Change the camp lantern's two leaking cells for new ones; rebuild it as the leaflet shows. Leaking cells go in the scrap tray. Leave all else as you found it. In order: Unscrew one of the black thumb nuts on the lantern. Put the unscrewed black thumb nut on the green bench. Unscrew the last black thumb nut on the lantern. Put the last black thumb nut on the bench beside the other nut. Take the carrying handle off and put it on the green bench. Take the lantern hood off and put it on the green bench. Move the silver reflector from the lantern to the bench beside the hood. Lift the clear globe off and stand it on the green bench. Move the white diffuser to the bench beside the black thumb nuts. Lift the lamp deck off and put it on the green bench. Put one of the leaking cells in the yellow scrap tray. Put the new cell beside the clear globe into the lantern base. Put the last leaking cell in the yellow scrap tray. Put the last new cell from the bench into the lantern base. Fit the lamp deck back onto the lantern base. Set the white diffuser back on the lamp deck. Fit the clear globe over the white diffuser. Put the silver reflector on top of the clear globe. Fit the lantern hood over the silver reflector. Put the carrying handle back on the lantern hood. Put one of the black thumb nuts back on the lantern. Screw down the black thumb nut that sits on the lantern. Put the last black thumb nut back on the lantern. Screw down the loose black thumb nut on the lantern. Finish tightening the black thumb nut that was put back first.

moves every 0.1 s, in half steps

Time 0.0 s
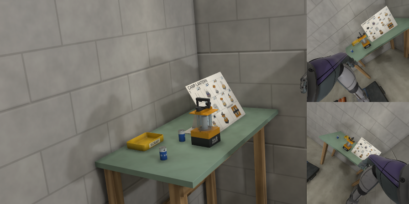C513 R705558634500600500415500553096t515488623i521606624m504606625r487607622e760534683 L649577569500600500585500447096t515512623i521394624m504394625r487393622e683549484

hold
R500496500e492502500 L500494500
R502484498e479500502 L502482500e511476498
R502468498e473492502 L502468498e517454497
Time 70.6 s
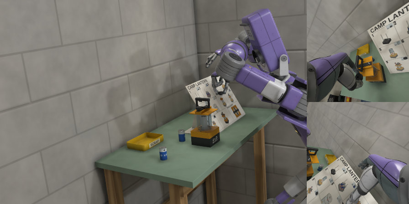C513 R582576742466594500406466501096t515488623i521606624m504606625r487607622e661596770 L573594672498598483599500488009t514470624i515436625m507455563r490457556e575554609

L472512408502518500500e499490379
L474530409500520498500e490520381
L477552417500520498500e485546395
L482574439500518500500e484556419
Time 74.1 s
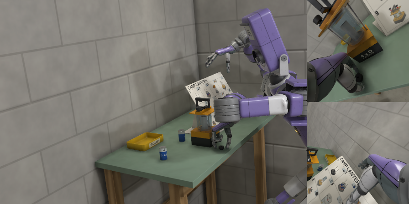C513 R582576742466594500406466501096t515488623i521606624m504606625r487607622e662596770 L567653649494598484594500467022t515479624i515427625m506457574r490460566e564591580

R502470500e548446486 L500470500e510562484
R502456498e546430485 L498456498e515560487
R502450498500500502500e533432489 L498450500e520550494
R500450500e526436491 L500452500e522542501
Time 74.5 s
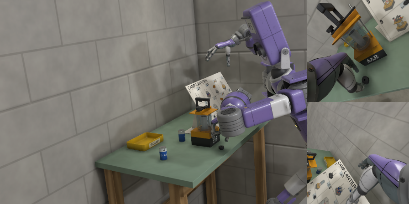C513 R583566742465594500406465501096t515488623i521606624m504606625r487607622e670583767 L566643649495599484594500467022t515479624i515427625m506457574r490460566e567603577

R500454502e527436489 L500456500e525538505
R498466502500500500500e527442489 L500468500e529540506
R498482500e527454489 L502484500e531540507
R498496500e518476494 Le520528504
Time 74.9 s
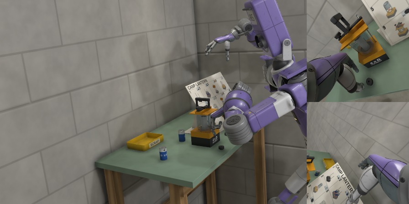C513 R583560742465594500406465501096t515488623i521606624m504606625r487607622e675570765 L567637649495599484594500467022t515479624i515427625m506457574r490460566e573611579

R500502500500500500500 L500502500500500500500
hold
R500498500
hold
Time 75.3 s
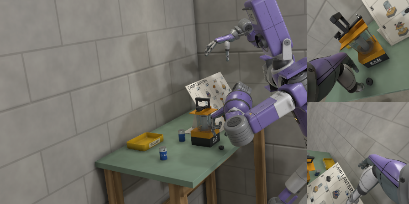C513 R583560742465594500406465501096t515488623i521606624m504606625r487607622e676570764 L566638649495599484594500467022t515479624i515427625m506457574r490460566e574612579

L502488500t500498500i500502500e491484502
L502468500t501492499i501509499m500500499r500500498e481458502
L500442500t500497500i500503500m500500501r500499500e471426504
L500416500t500502500i500499500m500500501r500500501e468400506
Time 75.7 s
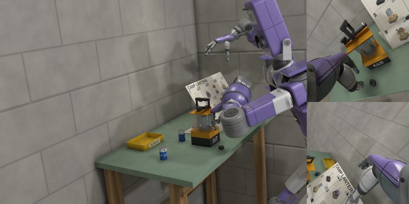C513 R583560742465594501406465501096t515488623i521606624m504606625r487607622e676570764 L567631649494599484594500467015t516474624i516432625m506457573r490460565e570604579

L500402500e474390507
L498396502e484378501
L495408503500502498500e495382493
L493426505500506498500e505402487
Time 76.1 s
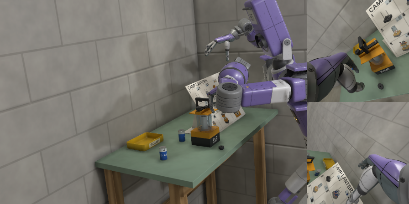C513 R583560742466594500406466501096t515488623i521606624m504606625r487607622e676570764 L566608650495599484594500465020t515478624i516429625m506457574r490460566e566579579

L491444506502516498500e513422476
L490458508504526499500e514448462
L486466509507534497500e514478462
L481472514507536497500e511500470
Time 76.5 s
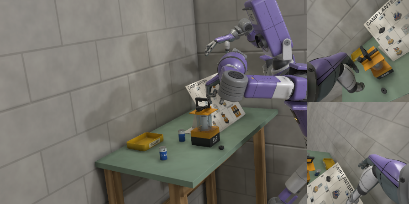C513 R583560742465594500406465501096t515488623i521606624m504606625r487607622e676570765 L563599652493599489585500447020t515478624i516429625m506457574r490460566e569567573

L478480518505536497500
L475484519505536497500
L473492521507536497500e498538489
L471500520505536497500
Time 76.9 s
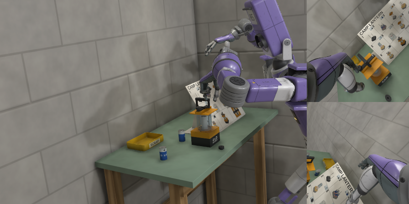C513 R583560742465594501406465501096t515488623i521606624m504606625r487607622e676570765 L558597656493600494567500426020t515478624i516429625m506457574r490460566e570571570

L471504520505534497500
L473506523505534495500
L473508523503536495500
L473510523503536495500
